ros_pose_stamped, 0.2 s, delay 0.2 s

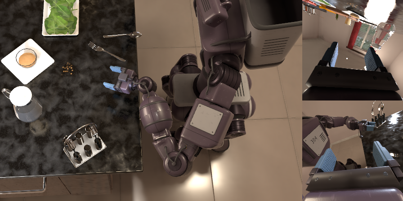R 448 -244 1160, -3 100 -7, 98 1 -21, 94. L 568 132 1015, 88 -40 -25, 38 92 -14, 69. Camera 528 898 2514, -8 -40 -91, -100 6 6
right_pose: {position: {x: 0.4478, y: -0.2441, z: 1.1597}, orientation: {x: -0.562, y: -0.468, z: -0.422, w: 0.536}}
right_gripper: {position: 0.0940}
left_pose: {position: {x: 0.5680, y: 0.1319, z: 1.0150}, orientation: {x: 0.111, y: 0.783, z: -0.172, w: 0.588}}
left_gripper: {position: 0.0685}

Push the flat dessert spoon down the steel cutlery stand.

right_pose: {position: {x: 0.4478, y: -0.2443, z: 1.1597}, orientation: {x: -0.562, y: -0.468, z: -0.422, w: 0.536}}
left_pose: {position: {x: 0.5491, y: 0.0199, z: 0.9896}, orientation: {x: 0.072, y: 0.847, z: -0.114, w: 0.514}}
